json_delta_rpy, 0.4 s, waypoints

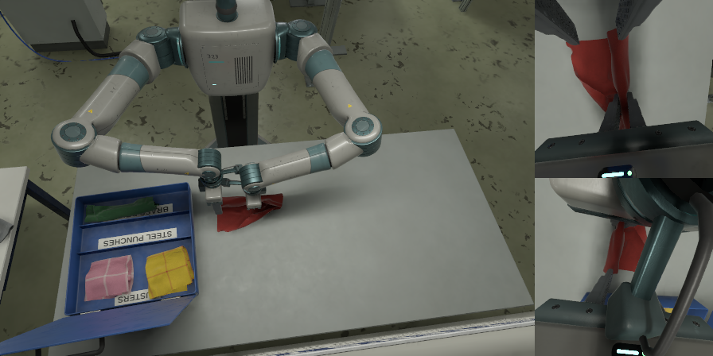R 529 -87 978, 6 0 -100, 100 0 6, 51. L 506 33 925, -13 0 -99, -99 0 13, 16. Base. Camera 980 -5 2045, -45 8 -89, 11 99 4

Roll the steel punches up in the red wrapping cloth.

{"right": {"position": {"x": -5.2, "y": 1.9, "z": 0.6}, "rotation": {"roll": -0.1, "pitch": -14.7, "yaw": 0.0}, "grip": 0.42}, "left": {"position": {"x": -1.0, "y": -0.4, "z": 4.2}, "rotation": {"roll": -0.7, "pitch": 19.1, "yaw": -0.1}, "grip": 0.07}, "base": {"forward": 0.0, "left": 0.1, "turn_left": 0.0}}
